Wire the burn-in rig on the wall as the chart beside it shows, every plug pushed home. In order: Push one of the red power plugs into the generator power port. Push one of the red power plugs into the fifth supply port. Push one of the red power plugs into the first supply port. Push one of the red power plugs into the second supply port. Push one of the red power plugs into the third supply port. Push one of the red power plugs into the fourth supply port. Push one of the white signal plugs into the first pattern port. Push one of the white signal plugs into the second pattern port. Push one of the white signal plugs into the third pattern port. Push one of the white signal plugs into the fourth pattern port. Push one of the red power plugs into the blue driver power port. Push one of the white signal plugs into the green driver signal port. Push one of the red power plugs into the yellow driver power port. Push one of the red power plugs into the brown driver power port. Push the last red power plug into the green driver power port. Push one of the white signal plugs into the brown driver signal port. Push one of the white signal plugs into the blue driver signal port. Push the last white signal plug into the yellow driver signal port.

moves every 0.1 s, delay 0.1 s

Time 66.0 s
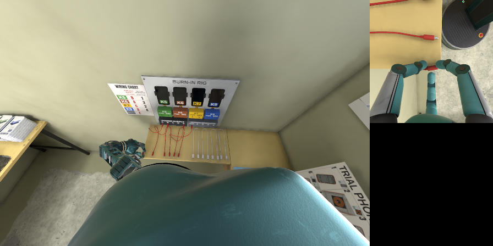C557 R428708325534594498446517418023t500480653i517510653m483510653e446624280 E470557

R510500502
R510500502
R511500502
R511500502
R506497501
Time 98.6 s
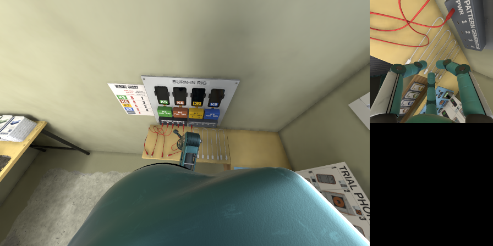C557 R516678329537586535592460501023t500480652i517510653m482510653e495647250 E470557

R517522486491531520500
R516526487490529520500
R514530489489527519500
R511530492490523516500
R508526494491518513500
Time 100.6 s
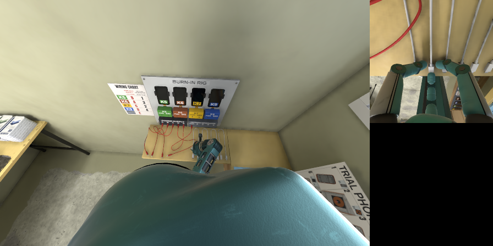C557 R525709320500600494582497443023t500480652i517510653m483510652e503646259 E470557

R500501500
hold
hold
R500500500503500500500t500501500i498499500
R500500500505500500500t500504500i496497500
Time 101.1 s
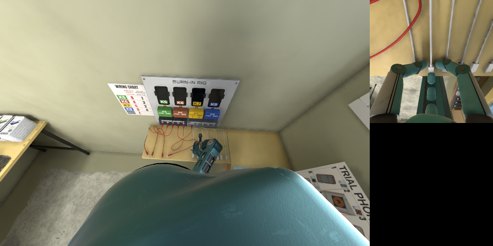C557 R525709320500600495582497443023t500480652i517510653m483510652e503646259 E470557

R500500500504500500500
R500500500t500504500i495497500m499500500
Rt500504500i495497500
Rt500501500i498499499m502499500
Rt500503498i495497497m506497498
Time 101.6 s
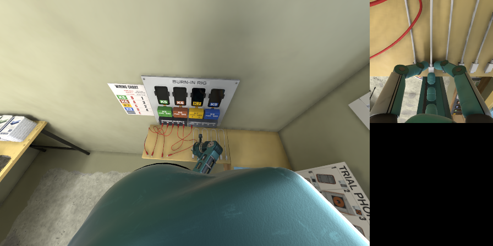C557 R525709320500600499582500443018t500484653i513508654m482510652e501646257 E470557

Rt500505497i493496495m508495497
R500497500t500509495i488493492m513492493
R500493500t500512494i485491491m515491492
R500488501t500511495i487492492m510494495
R500483501500499499500t500509495i488493493m508495495
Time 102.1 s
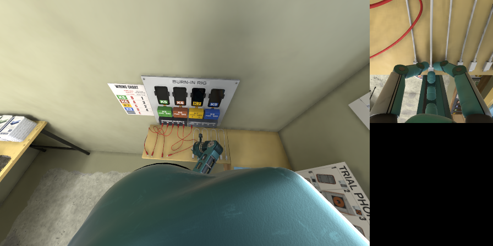C557 R525707320500600499582500443012t500485652i512507652m487508651e501646257 E470557

R499479501503493495500
R499477502505486489500
R498475504507478484500
R498472507509472481500
R498475509508470480500
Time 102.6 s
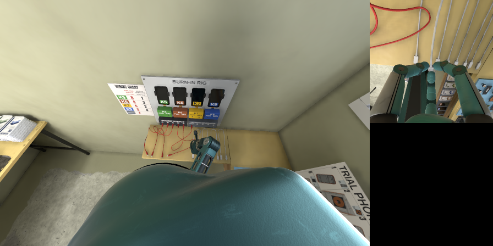C557 R525694322518598511593487466013t500485651i512507652m487508651e499647254 E470557

R499480510507469480500
R500486511505469481500t500510495i488491492m509494495
R500491512503469480500t500509496i489492493m508495496
R500494513502468479500t500510496i488491493m509494496
R500497512501468479500i488491493
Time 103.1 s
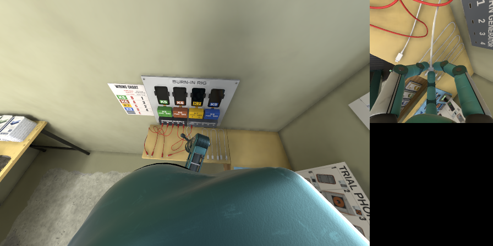C557 R525685329539584538586452519012t500485651i512507651m487508651e496647251 E470557

R500499511500469479500t500512495i487490492m510493494
R500501511499469479500t500511495i488490492m509494494
R500502511498469479500t500512494i486490491m510493493
R500502511497469479500t500510494i488490492m509494494
R500502512497469478500t500512494i487489491m510493494
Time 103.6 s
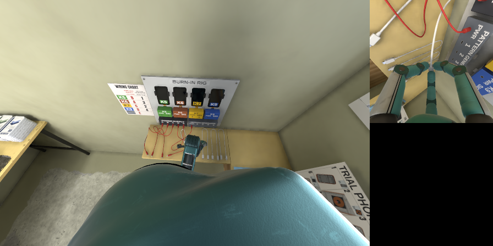C557 R525685336539569561536427559012t500486652i512507652m487508651e495647249 E470557

R500502513496469478500t500513494i485488490m512492493
R499503514495469479500t500512494i487489491m510493493
R498503517495469479500t500513494i485488490m512492493
R498503519494470479500t500514493i484487489m513491492
R497503522494470479500i484487489m513491492
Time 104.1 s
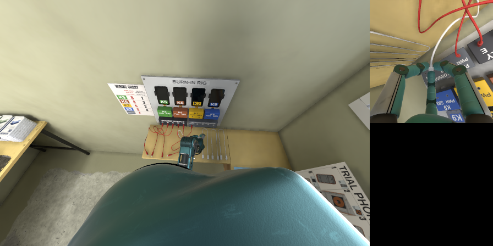C557 R525686345524562575467433566012t500486652i512507651m487507651e494647248 E470557

R497504525494471480500i485487489m512491492
R498504525495473482500i485487489m512491492
R498503523496478485500i485487489m512491492
R499503519497483488500i485487490m512491492
R499501511499491493500t501512494i488488492m510493494
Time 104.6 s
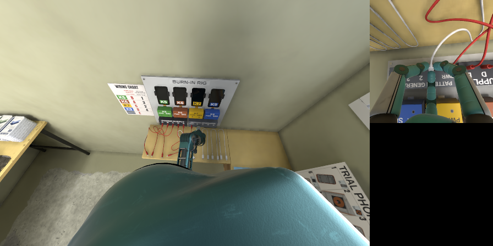C557 R523688358508564576420458543012t500486651i511507651m487507651e495647255 E470557

Rt501510495i490490494m506495496
R499500500500500500500i490489493m506495496
R500500500i490489493m506495496
Ri490489493m506495496
Rt501510495i490489493m506495496
Rt501510495i490489493m506495496
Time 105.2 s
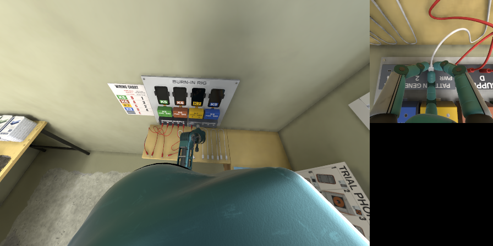C557 R523688360506564576416462539012t500486652i512507652m487508651e496647257 E470557

R500500501500499500500t501510495i490489493m506495496
R500501504500498500500t501510495i490489493m506495496
R500501506t501510495i490489493m506495496
R501501505i490489493m506495497
R500500503t500509496m510494494
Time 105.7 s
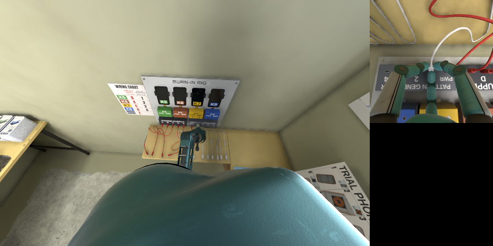C557 R523689361505564576416462538012t500486652i512507652m487508651e496646258 E470557

R499499502
R499499502
R500500502
R500500502t500510495i486492492m511494494
Rt500512495i484491491m513493493
Rt500513493i483490489m514492491
Rt500514493i482489489m515491491
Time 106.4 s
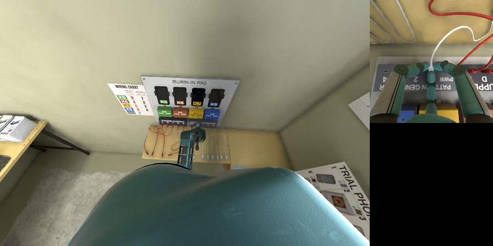C557 R523689362505565576416462538012t500485652i512507652m487507651e496646260 E470557

hold
R500499502t500512494i485491491m513493492
R500498501t500510496i487492493m510494494
R500496501502500500500t500509496i488493494m509495495
R500495500505500499500t500508497i489494495m508496496
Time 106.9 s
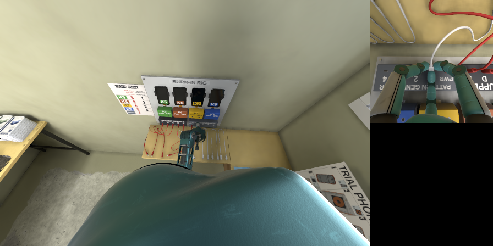C557 R523689362505565576416462538012t500486652i512507652m487507651e496646260 E470557

R500495500509500499500i490494495m507496496
R500497499513500499500t500508497m502499499
R500498500512500499500
R500499500506500500500
Rt500505498i493496497m497502502
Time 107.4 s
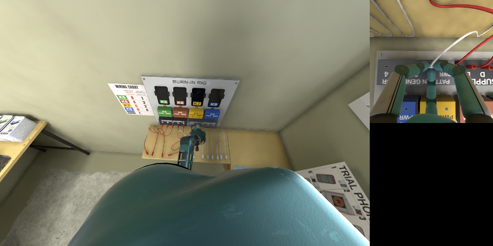C557 R523686362506551586415458531007t500485652i512507652m494503647e495647253 E470557

Rt500506498
Rt500507497i491495496m499501501
Rt500510495i487493493m504498498
R499500503500503500500t500518490i478487486m513492491
R498500504500505500500t500524486i471483478m520489485
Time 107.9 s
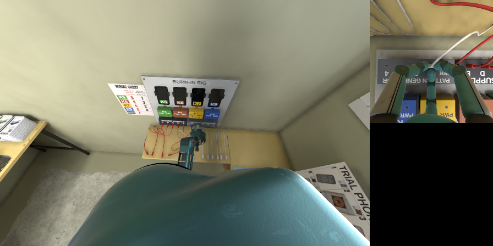C557 R523686362505550586415457530008t500485653i512507652m492504649e495647252 E470557

hold
R500500504m514492489
R500500505
R500500506
R500500508
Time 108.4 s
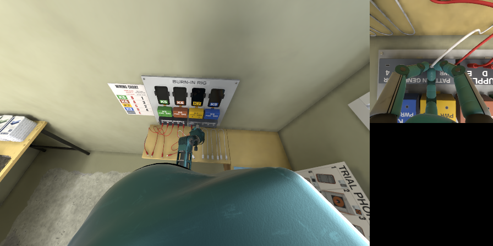C557 R523686363509550586416457534003t500486652i511507652m498501645e495647254 E470557

R500500511
R500500512
R501500513501500500500
hold
hold
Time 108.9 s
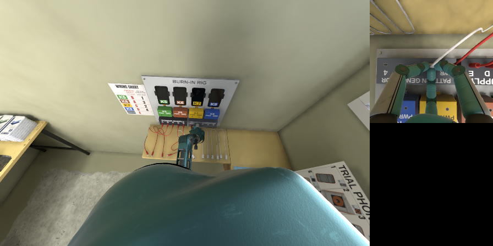C557 R523686365509551586416457534002t500486652i511506652m500500644e495647257 E470557

hold
R500500510
R500500511
Rm511494492
R500501511
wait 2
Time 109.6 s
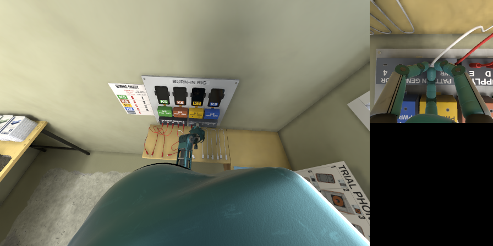C557 R523686366509551586416457534001t500486652i511507652m500500643e495647258 E470557

R500500505
R500500500
R500500498
R500500497
R500500497
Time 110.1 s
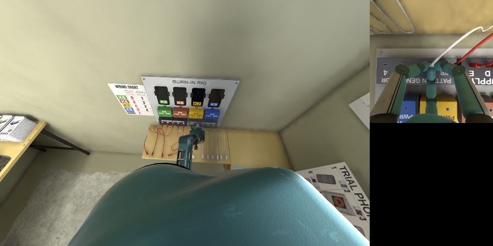C557 R523686363509550586416457534001t500486652i511507652m500500644e495647254 E470557

Rt500518491i477487485m505497497
Rt500519490i476486484m507496496
Rt500521488i473485481m509495493
Rt500522487i472484479m510494492
R500500499t500516491i479488486m504498497
R500500500t500504497i494496495m492504504
Rt500495500i504502500m484509508
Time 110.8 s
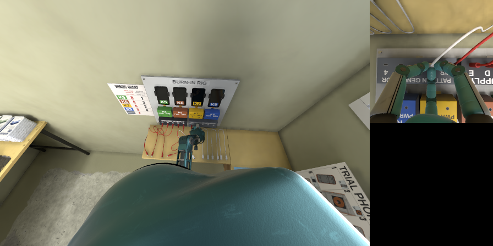C557 R523686363509550586416457534002t500486652i511507652m500500644e495647254 E470557

R500499499t500494500i506503500m482510508
R500499494t500495500i506503500m488507505
R499497487i505503500
R498490480i504503501
R498484477500501501500t500501500i502501500
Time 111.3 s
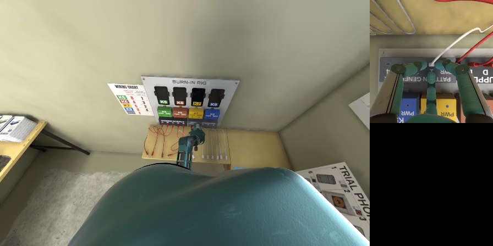C557 R523685361509550586416457534022t500480652i517510652m484509652e495647252 E470557

R500484481499507506500t500501500i499500500
R502487486499514513500
R503490487501521520500
R504491486503526524500
R506492485504528524500
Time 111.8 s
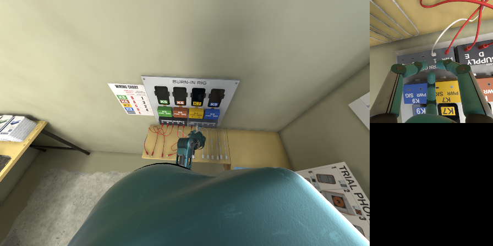C557 R523678351517552583434443549023t500481652i518510652m483510652e494647247 E470557

R507494485505529524500
R509497485507530524500
R510498486507530523500
R510499487506529523500
R510499488507529523500
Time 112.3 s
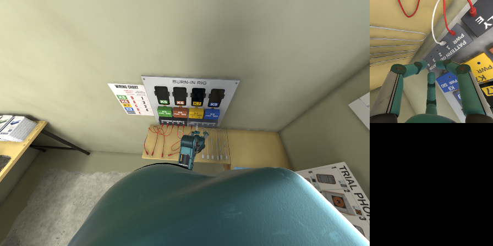C557 R528675342537556574499420560023t500481652i517510652m483510652e494647248 E470557

R510500487506530523500
R509499487506530523500
R509500487505529523500
R509501486504529524500
R509503486503530524500
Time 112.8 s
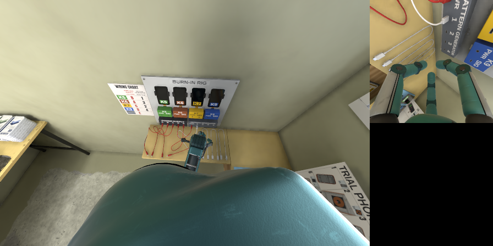C557 R533675334548567557562428533023t500481652i517510652m483510652e495647249 E470557

R510506486501530524500
R510510486498530523500
R510514485495530523500
R510520485493529523500
R510525487491528523500
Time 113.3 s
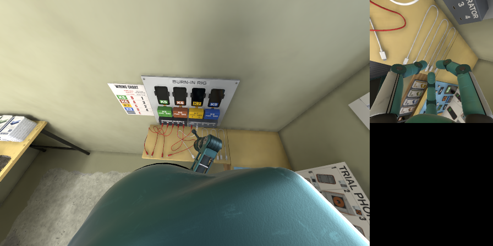C557 R538680325538587530592464486023t500481652i517510652m483510652e499647254 E470557

R509529489488525522500
R508531491487521521500
R506528493489516518500
R504522496491511513500
R501513498494506507500
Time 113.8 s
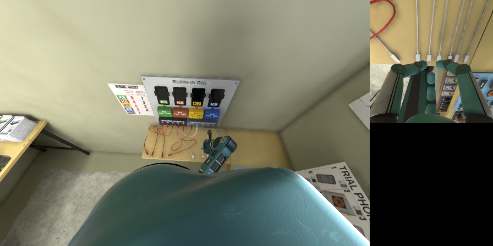C557 R542696319506600500586494450023t500481652i517510652m483510652e508645262 E470557

R500504499
hold
hold
R499512502500501500500
R499523505500502500500
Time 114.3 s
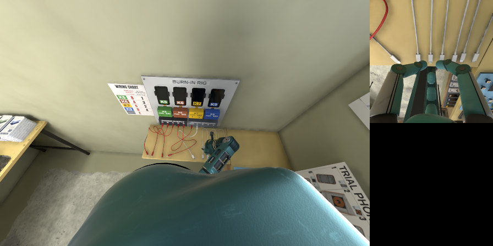C557 R542699318500600494584497445023t500481652i517510652m483510652e511644264 E470557

R500521504
R500514502
R500508500501501500500
R499505499
R499504499
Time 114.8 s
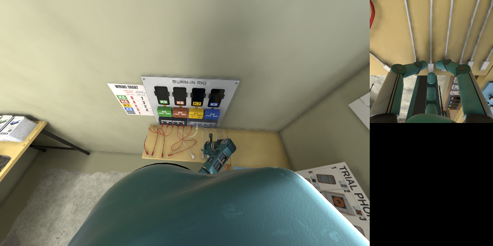C557 R542708319500600494582497443023t500481652i517510652m483510652e511643265 E470557

R500503498
hold
hold
hold
Rm500500501
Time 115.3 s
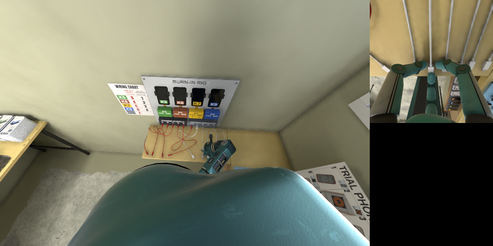C557 R542709319500600495582497443023t500481652i517510652m483510652e511644265 E470557

Rt500504500i497498500m499501500
R500501500501499500500
R500501500502499500500t500504500i496498500
R500501500501500500500i496498500
Rt500499500i496498500m499501501
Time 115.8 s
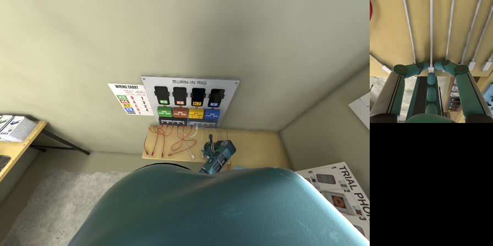C557 R542709319500600496583498444019t500484652i515508652m482510652e511644264 E470557

Rt500501499i499500499
Rt500505498i496498497m504498498
R500499500t500507497i494497496m506496497
R500496500i493496497m507496497
R500491500t500506497i492496496
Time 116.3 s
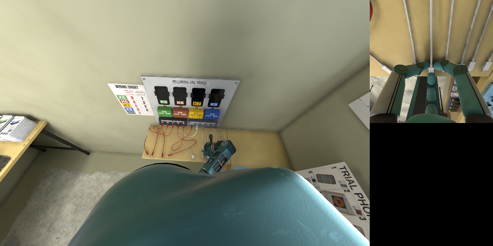C557 R542709319500600496582498443016t500485652i513508652m483510651e511644264 E470557

R500485500t500507497i491495495m505497498
R499481500501498498500t500508497i490494495m506496498
R499478501505492492500t500509496i489493494m507496496
R498476503508484486500i488493494m508495496
R496473506509477481500t500510495i487492493m509495495
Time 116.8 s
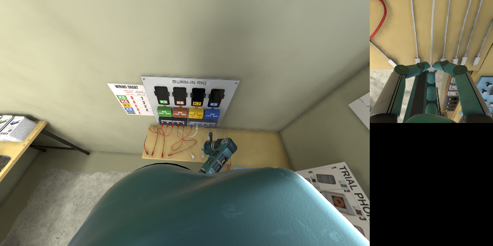C557 R542700319505600500585495448014t500486652i512507651m485508651e508645262 E470557

R495472509509472478500i488492493
R495477511508470478500i489493493m508495495
R496483512506469479500i489492494m508495496
R497488513504469479500i488492493m509495495
R497492513502469479500t500512494i486491491m511493494
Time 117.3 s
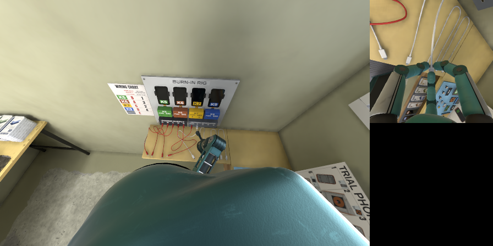C557 R541687325537589527593464493013t500486652i512507651m486508651e500646256 E470557

R496496512500469479500t500509496i489492494m508495496
R496499511499469479500t500511495i487491492m510494495
R497500512499468479500t500512494i486490491m511493493
R497501511497468479500i486490491
R496502511496469479500t500510495i488491493m509494495
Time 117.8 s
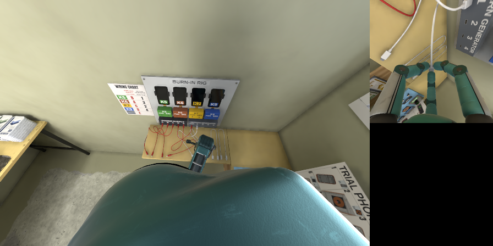C557 R539684333545572553560432542013t500486652i512507651m486508651e497647252 E470557

R496502512496469479500i488491492
R496502512495469479500t500512494i486490491m511493493
R496502513494469479500t500514493i484489490m513492492
R495502515494469479500i484488490m513492492
R495503518493469479500i484488490m513492492
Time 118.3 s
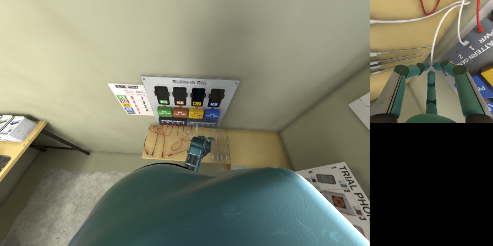C557 R537685340534561571496425566013t500486652i512507651m486508651e495647249 E470557

R495503521493468479500i484488490m513492492
R495504523493469480500i485488490m513492492
R495504524494472481500i485488490m513492492
R496503524495475483500i485488490m513492492
R497503521495480486500i485488490m513492492
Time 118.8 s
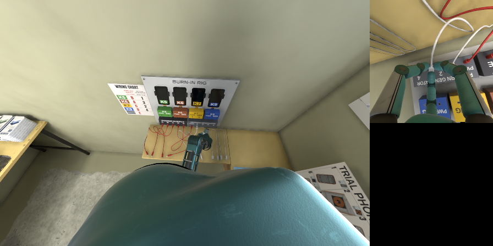C557 R534687352513562577433448553013t500486652i512507651m486508651e496647253 E470557

R498502516497486490500i485488490m513492492
R498501508t501510495i489490493m509494495
R499500501500499499500t501509496i490491494m507495496
Ri490491494m507495496
Ri490490493m507495495
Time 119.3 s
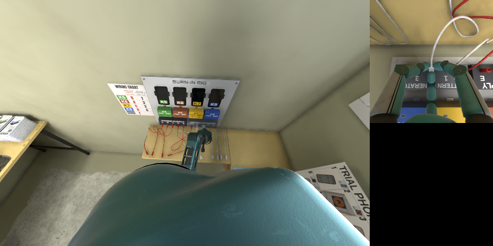C557 R532688359506564576416462539013t500486652i512507651m486508651e497646258 E470557

R500501501i490490493m507495495
R500502504i490490493m507495495
R501502505500499500500t501510495i490490494m507495496
R501501504i488493493m510495495
R500500503
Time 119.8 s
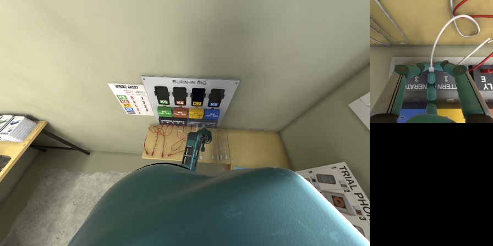C557 R533689360506564576416462538013t500486652i512507651m486508651e498646259 E470557

R499499503
hold
R500499502
hold
Rt500512495i486492492m511494494
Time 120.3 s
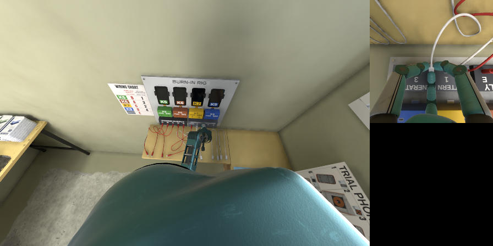C557 R533689361505565576416462538013t500486652i512507651m486508651e498646260 E470557

Rt500513494i484491491m513493493
Rt500515492i482490489m515492491
hold
Rt500512494i485491491m512493493
R500498501t500510495i487492493m510494495
R500496501502500500500t500509496i488493494m508495496
